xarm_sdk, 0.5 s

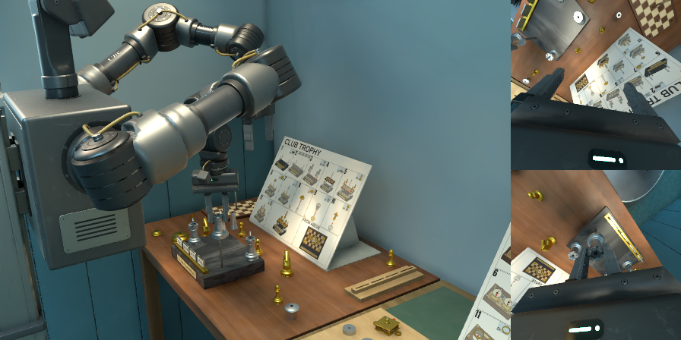R 385 62 175, 0 0 -100, -88 48 0, 26. L 590 200 311, 0 0 -100, 84 54 0, 110. Base. Camera -112 -1057 674, 46 84 -30, 87 -49 -4
right.set_servo_cartesian([384.7, 62.2, 175.0, -179.8, -0.1, -119.0])
right.set_gripper_position(203)
left.set_servo_cartesian([590.4, 199.6, 311.3, 179.9, 0.1, 122.7])
left.set_gripper_position(850)
base.move(0.0, 0.0, 0.0)

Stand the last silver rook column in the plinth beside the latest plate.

right.set_servo_cartesian([385.1, 62.6, 163.0, -179.8, 0.0, -118.9])
right.set_gripper_position(0)
left.set_servo_cartesian([590.3, 199.6, 311.3, 179.9, 0.1, 122.7])
